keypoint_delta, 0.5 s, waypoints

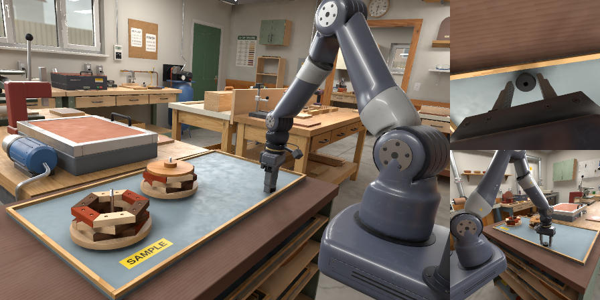R 181 378 953, -1 100 1, -47 0 -88, 51. Base. Camera 1286, 2 27 96, 100 -7 0

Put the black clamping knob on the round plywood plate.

R496495499477499455525499543 B500501500
